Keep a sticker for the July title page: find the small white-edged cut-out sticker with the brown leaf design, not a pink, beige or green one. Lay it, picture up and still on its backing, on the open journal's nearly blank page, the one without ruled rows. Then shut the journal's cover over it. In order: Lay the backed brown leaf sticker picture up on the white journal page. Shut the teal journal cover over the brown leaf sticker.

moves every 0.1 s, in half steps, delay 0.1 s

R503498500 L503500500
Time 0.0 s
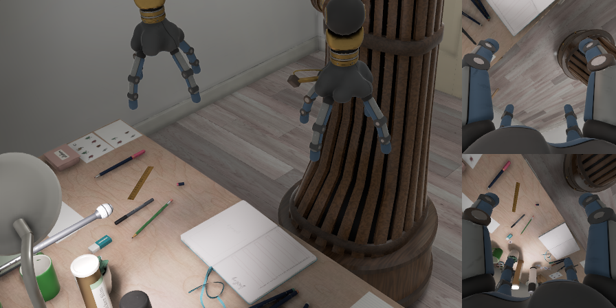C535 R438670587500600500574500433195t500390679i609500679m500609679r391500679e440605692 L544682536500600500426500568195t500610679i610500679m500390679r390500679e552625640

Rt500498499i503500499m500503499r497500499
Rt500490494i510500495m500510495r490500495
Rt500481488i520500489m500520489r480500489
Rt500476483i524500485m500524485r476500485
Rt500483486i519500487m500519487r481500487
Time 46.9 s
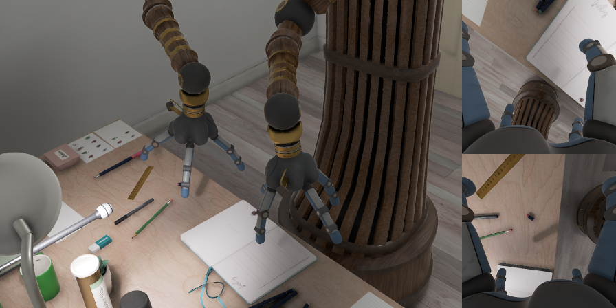C535 R447736588485599502598515491195t500364659i638500662m500638662r363500662e428632681 L515730519508599487415500448195t500610679i646500657m500390679r354500657e527649631

R504498495500502500500 L503498503499500504500t500489500m500511500
R505498491500504500500 L500498503498500509500t500488500m500511500
R506498487500506500500 L500498503495500512500t500491500m500510500
R507498482500508500500 L503498505494498516500t500494500m500511500
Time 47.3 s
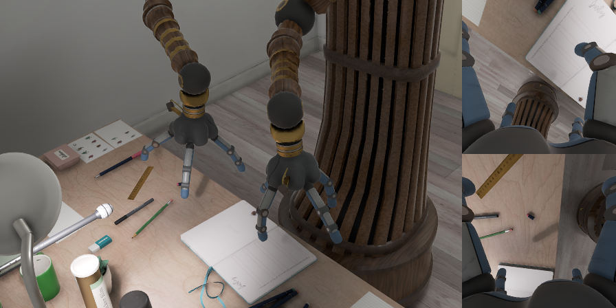C535 R447736587485599503598515489195t500363659i638500662m500638662r363500662e429632679 L515730519503599485415495448176t500598679i646500657m500402679r354500657e527650633

R509498477499510502500 L502498507493498520500t500495500m500510500
R509498471499514502500e513502463 L502496507492498522500t500495500m500510500
R510498467500516500500 L499496507492498522500t500493500m500511500
R510498464500516500500 L499496507491498523500t500492500m500511500
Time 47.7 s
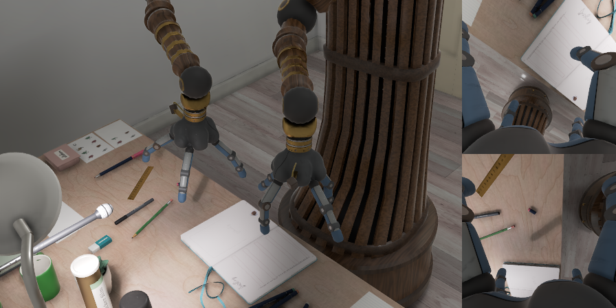C535 R448736581485599504597515480195t500363659i638500662m500638662r363500662e432633672 L514730521489597480417480448156t500590679i646500657m500414679r354500657e530651639

R511498462499518502500 L502496507491498523500t500492500m500511500
R511498462500518503500 L502496507491498523500t500492500m500511500
R511498459500518503500 L501498508492498525500t500493500m500511500
R511498459499518502500 L502498507492498525500t500492500m500511500
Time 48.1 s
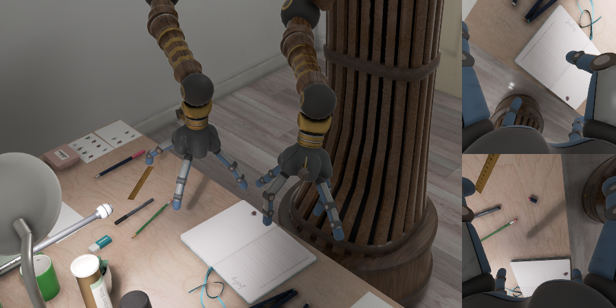C535 R450736573485599506593516467195t500363659i638500662m500638662r363500662e437635663 L513729522472592472424461448132t500580679i646500657m500428679r354500657e533653646

R510498461499518502500 L502498507492498522500t500492500m500512500
R511498459499518502500 L500498506493498520500t500492500m500512500
R512498461499518502500 L500498506493498518500t500490500m500513500
R511498462499516502500 L502498504494500513500t500488500m500513500
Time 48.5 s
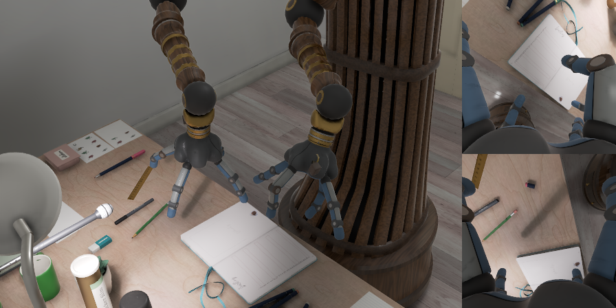C535 R452736564486599508587517453195t500363659i638500662m500638662r363500662e442636654 L512728523458584467432446450108t500570679i646500657m500442679r354500657e536654650

R510498464499516502500 L502498504497500510500t500488500m500513500
R509504468499516502500 L502502501t500488500m500513500
R506510474499514502500 L502508501t500487500m500513500
R504514485499510502500 L502514501t500487499m500507499
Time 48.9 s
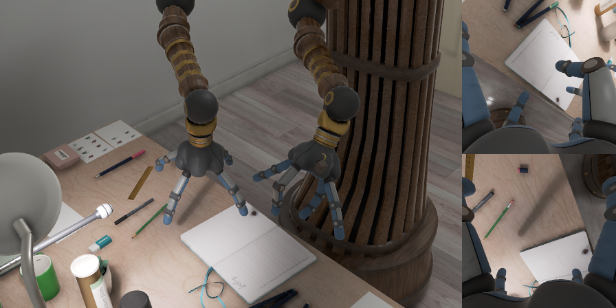C535 R454737556486599510580517443195t500363659i638500662m500638662r363500662e448636646 L512728523453581465435441451077t500554679i646500657m500458680r354500657e537655651

R502516494499508502500 L502518501t500487499m500506499
R503514500500506500500e510500488 L502520501t500488500
R504508501500504500500 L502524501t500498499i500500501m500506498r501500500
R502504501 L502526501t500491496i498500503m500519492r503500503
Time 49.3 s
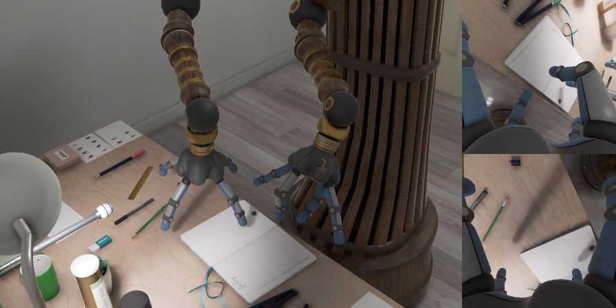C535 R454740554487598511577517438195t500363659i638500662m500638662r363500662e450636644 L512733523453581465435441451054t500538679i646500657m500465679r354500658e538656651

R502502501500502500500 L504526501t500496500i500500501m500499500r499500499
L503524503t500493499i498500502m500505498r502500501
L502520501t500504502i501500499m500490504r499500499e511510493
L502516501t500501501i501500499m500497502r498500498
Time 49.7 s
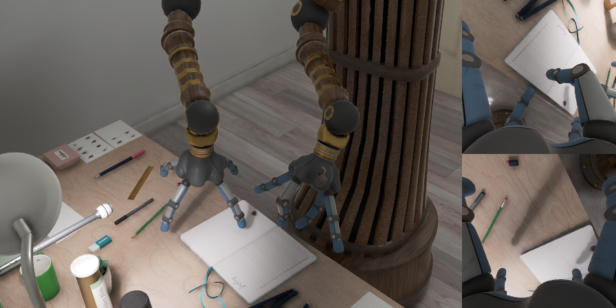C535 R454741554487598511576517437195t500363659i638500662m500638662r363500662e450636644 L512739524453581465435441451041t500533677i645500659m500472676r358500661e540658650

L502510501m500493503r497500497
L503504500t500499501r496500496
Li502500498r495500496
Lm500499500r497500497
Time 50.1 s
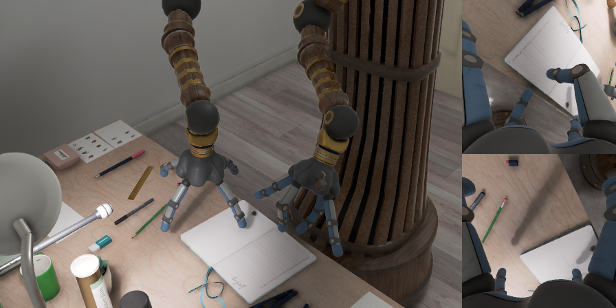C535 R454741554487598511576517437195t500363659i638500662m500638662r363500662e450636644 L512741523453581465435442451049t500535679i644500659m500466679r358500661e540659650

Lr496500496
Li503500497r499500498
R502502501 L500502500
R502512501 L494510498
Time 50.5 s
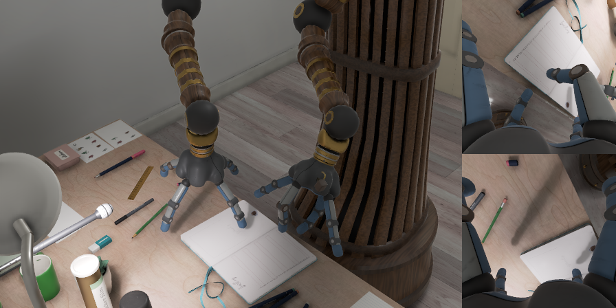C535 R454741554487598511576517437195t500363659i638500662m500638662r363500662e450637644 L512741523453581465435442451050t500535679i644500660m500465679r355500658e540659649

R502518501 L491514495r499500500
R502518501 L492510494r500500501
R503514500 L494506495r500500501
R502510501499500502500 L494502495
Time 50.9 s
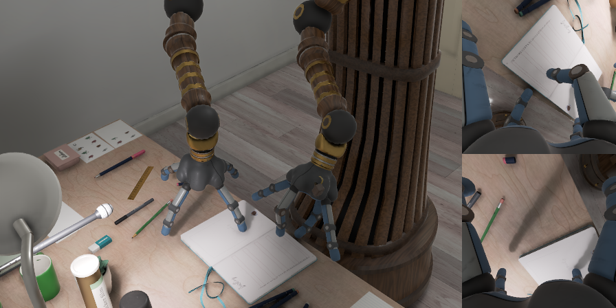C535 R454745554487599511576517437195t500363659i638500662m500638662r363500662e452638644 L510744522453581465435442451050t500535679i644500660m500465679r354500657e540659648

R502510501 L494498495
R502508501 L494498495
L495498496497500503500
Rm499501500 L498494496496500507500
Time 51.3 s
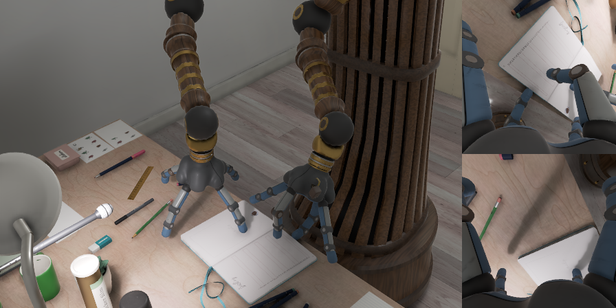C535 R454745554489599509576515437195t500363659i638500662m501638662r363500662e452639645 L508744521453581465435441451051t500535679i644500660m500464679r355500659e540659647

L498492499494500510500
L500490500491500513500m500503500
R503504503 L502484504489500517500
Rm500498501 L504478508486500520500m499505499e534518528
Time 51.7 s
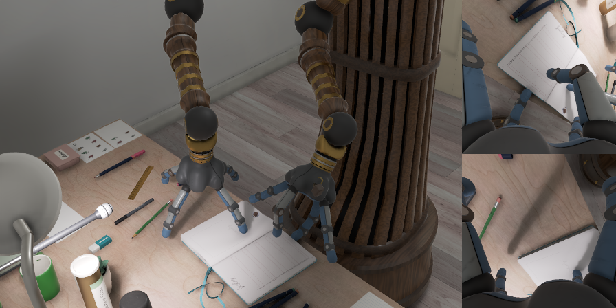C535 R454746554489599509576515437195t500363659i638500662m500640660r363500662e452639645 L508742521447575461440434454054t500535679i644500660m501461680r355500659e543661650

Rm500497502 L501474511483504514500m498507498
L495474512485510503500
L490474515485516493500m496509497
Rm501497501 L484474518483520489500m496509497
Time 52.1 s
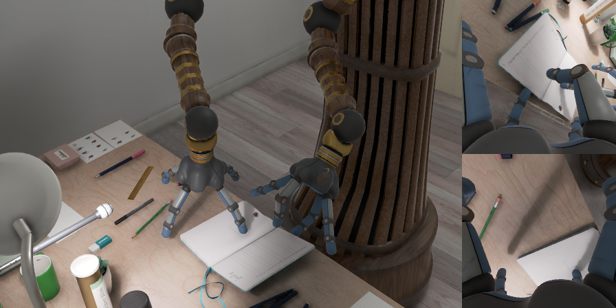C535 R454746554488599509576515436195t500363659i638500662m499639661r363500662e452639645 L508736523441567455442426466053t500535679i644500660m503462680r355500659e549663656

Rm502497501 L482476521482520487500m495509497
Rm502498501 L481480523482522487500m495508497
L481482526482522487500
Rm503500500 L480486527480522486500m496505498e534512521
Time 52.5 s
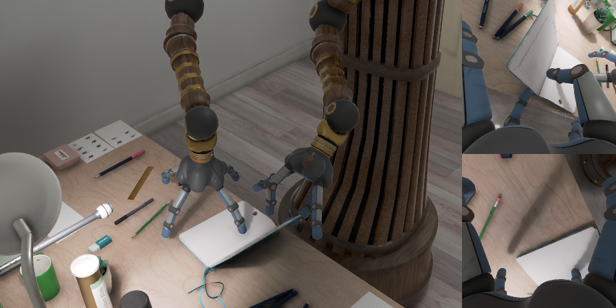C535 R454745554489599509576514436195t500363659i638500662m499637662r363500662e452639645 L504732527441567455430430486048t500535679i644500660m500467678r355500659e555665662

R502494504m503500500 L478490529480522486500e524508521
R502474504 L481492529482522487500m499501499e503494518
R498454509 L482496527483520489500m500499500e487484518
R489442517m499501499 L484498525485516490500m502497501e481480516
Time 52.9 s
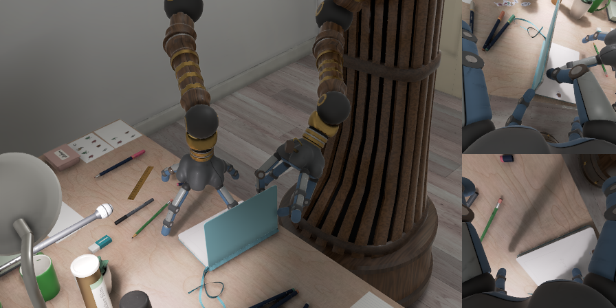C535 R454742554487599510576516437195t500363659i638500662m501637662r363500662e449637646 L500729533441567455423437508045t500535679i644500660m497470677r355500659e557664667

R485436524 L489500525491512492500m503496502e484482515
R485420524 L492498525m503496502
R487418518e466466518 L496500523
R491430516e471470512 L503502521500500500500e488482514
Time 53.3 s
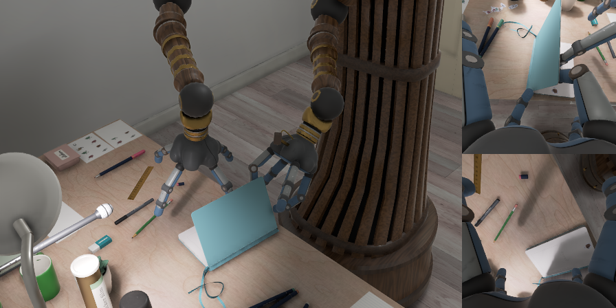C535 R450726559486599510576517437195t500363659i638500662m500636662r363500662e440631652 L497729539441567456421441517049t500535679i644500660m500466679r355500659e555660671

R494452513 L512502520e477476515
R495478509 L517500523e482478519
R494498508 L526498528e489478522
R494508510 L535496530e486472522
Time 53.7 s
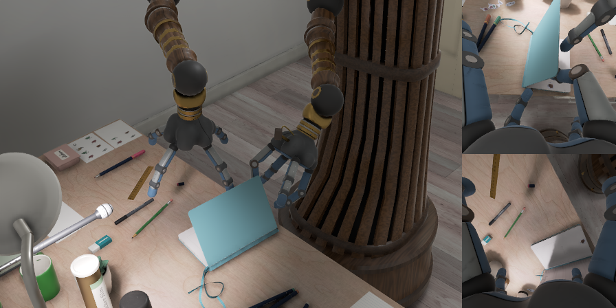C535 R448718562486599510576517437195t500363659i638500662m500636662r363500662e437629655 L499730544441567455421441517049t500535679i644500660m500466679r355500659e552655676

R489516519 L541488529e470460519
R481526529 L541476529e460454519
R476540535 L531458529e471458522
R476550535m500502499 L517440530
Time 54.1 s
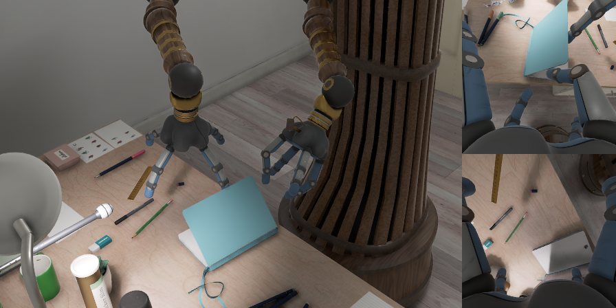C535 R444723567486598511576517437195t500363659i638500662m500636663r363500662e436632660 L507726550440567455421441517049t500535679i644500660m500466679r355500659e547646682

R480556533m499503498 L506432526
R482558527 L499434520
R488556521 L497450513
R491548514m500502499 L499478504
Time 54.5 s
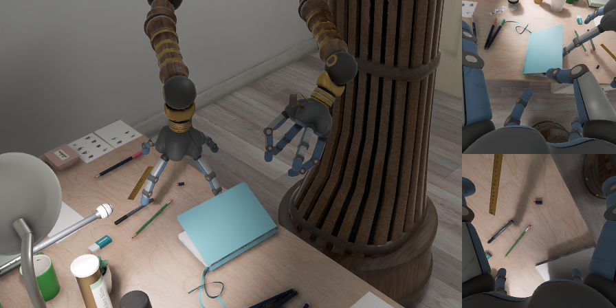C535 R439736574487599511576517437195t500363659i638500662m500637662r363500662e438637665 L508712556441567455421441517049t500535679i644500660m500466679r355500659e544637688

R496536507
R499522504m500502498
R499510504e500498497 L503498500
R500504506m499503498
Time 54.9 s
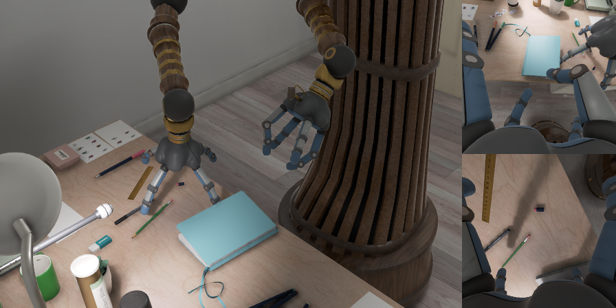C535 R438744575487598511576517437195t500363659i638500662m500637662r363500662e439639665 L508711556441567456421441517049t500535679i644500660m500466679r355500659e543637688

R500502503
R500502503m500504498
R500502503
R499502504
